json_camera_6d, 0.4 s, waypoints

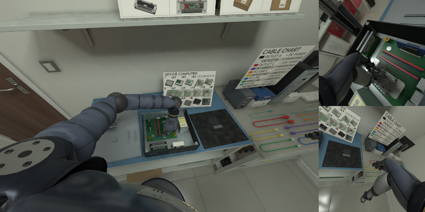R 513 147 338, 0 65 76, 37 -71 60, 96, tips 15 -12 123, 21 106 124, 4 106 125, -13 107 122, -28 104 102. L 62 158 735, 8 47 88, 29 -86 43, 10, tips 18 -33 124, 24 -59 125, 6 -59 124, -9 -40 58, -21 -40 53. Base. Camera 727, 0 -65 -76
{"right": {"position": [0.513, 0.147, 0.338], "rotation": [-0.930, -0.279, 0.239, 0.367, -0.708, 0.604], "gripper": 0.096, "thumb": [0.015, -0.012, 0.123], "index": [0.021, 0.106, 0.124], "middle": [0.004, 0.106, 0.125], "ring": [-0.013, 0.107, 0.122], "little": [-0.028, 0.104, 0.102]}, "left": {"position": [0.062, 0.158, 0.735], "rotation": [-0.955, -0.219, 0.200, 0.286, -0.856, 0.431], "gripper": 0.010, "thumb": [0.018, -0.033, 0.124], "index": [0.024, -0.059, 0.125], "middle": [0.006, -0.059, 0.124], "ring": [-0.009, -0.040, 0.058], "little": [-0.021, -0.040, 0.053]}, "base": [0.000, 0.000, 0.000]}

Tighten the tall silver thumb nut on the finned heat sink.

{"right": {"position": [0.513, 0.148, 0.337], "rotation": [-0.930, -0.279, 0.239, 0.367, -0.709, 0.603], "gripper": 0.096, "thumb": [0.015, -0.012, 0.123], "index": [0.021, 0.106, 0.124], "middle": [0.004, 0.106, 0.125], "ring": [-0.013, 0.107, 0.122], "little": [-0.028, 0.104, 0.102]}, "left": {"position": [0.061, 0.158, 0.734], "rotation": [-0.400, -0.697, 0.595, 0.904, -0.409, 0.129], "gripper": 0.000, "thumb": [0.014, -0.047, 0.119], "index": [0.023, -0.053, 0.123], "middle": [0.006, -0.054, 0.122], "ring": [-0.010, -0.041, 0.057], "little": [-0.021, -0.041, 0.051]}, "base": [0.000, 0.000, 0.000]}
